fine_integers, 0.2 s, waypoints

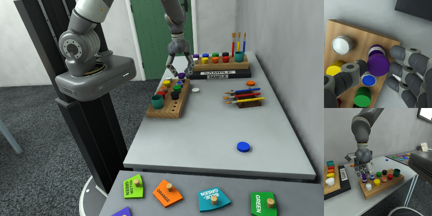R 186 433 95, 0 0 -100, 76 65 0, 36, tips 0 -30 176, 30 28 178, 0 29 179, -30 28 178. Base. Camera 827 -374 530, -61 59 -53, 75 65 -14
18648,43269,9499,13198,28451,-19,3597,0,-3008,17578,3034,2774,17777,0,2919,17855,-3034,2771,17779,0,0,0

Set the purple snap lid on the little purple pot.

17905,43706,9180,13205,28505,-29,2099,0,-2608,17478,3034,2838,17784,0,2419,17755,-3034,2671,17779,-1,0,0
